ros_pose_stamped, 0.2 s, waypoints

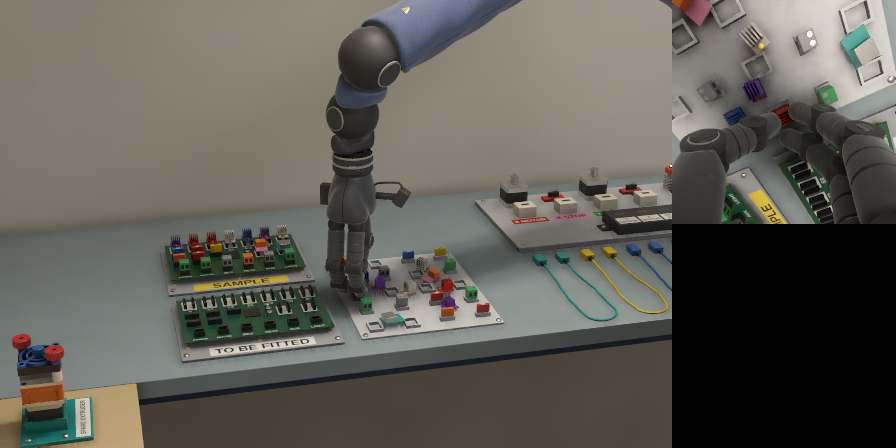R 792 -95 29, -1 2 -100, -25 97 2, 2, tips 0 -15 177, 15 14 178, -15 6 176. Base. Camera 6 1235 774, 48 -78 -39, -85 -52 -1
pose: {position: {x: 0.7920, y: -0.0949, z: 0.0290}, orientation: {x: 0.128, y: -0.992, z: -0.009, w: 0.006}}
gripper: {position: 0.0021}
thumb: {thumb_x: 0.0000, thumb_y: -0.0148, thumb_z: 0.1765}
index: {index_x: 0.0152, index_y: 0.0137, index_z: 0.1785}
middle: {middle_x: -0.0152, middle_y: 0.0060, middle_z: 0.1756}
base: {forward: 0.0000, left: 0.0000, turn_left: 0.000}

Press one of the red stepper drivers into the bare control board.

pose: {position: {x: 0.7920, y: -0.0948, z: 0.0415}, orientation: {x: 0.128, y: -0.992, z: -0.010, w: 0.007}}
gripper: {position: 0.0000}
thumb: {thumb_x: 0.0000, thumb_y: 0.0112, thumb_z: 0.1625}
index: {index_x: 0.0152, index_y: -0.0093, index_z: 0.1675}
middle: {middle_x: -0.0152, middle_y: -0.0090, middle_z: 0.1686}
base: {forward: -0.0002, left: 0.0000, turn_left: 0.000}
